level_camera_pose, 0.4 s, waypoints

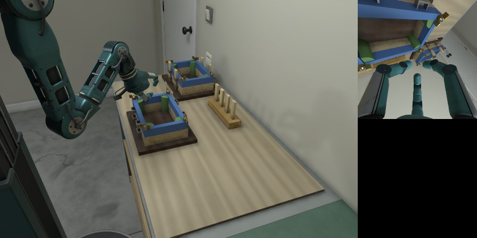R -123 486 938, 32 61 73, -11 -74 67, 29, tips 0 -23 153, 20 11 153, -20 11 153. Base. Camera 709, -1 56 83, 100 2 0
R469621485532561573489426567029t500500500i500500500m500500500 B500500500

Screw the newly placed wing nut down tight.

R477619483550554568524416549030i500501500m499500500
